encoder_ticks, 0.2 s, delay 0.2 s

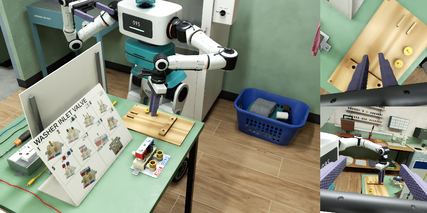R joints 45 34 5 128 -60 80 -12, 306 -82 429, -3 99 -12, 100 3 3, 128. L joints 75 74 -74 120 -95 85 11, 411 313 83, 13 -8 -99, -56 -83 -1, 24. Torso joints 377. Base. Camera 1347 1070 992, -64 -49 -59, -61 79 0
2564,2433,2102,3505,1370,2960,1914,128,2903,2888,1203,3412,967,3011,2178,24,377,0,0,2048

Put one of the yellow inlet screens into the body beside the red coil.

2564,2433,2102,3505,1370,2960,1914,128,2866,2904,1199,3590,864,3026,2718,24,377,0,0,2048
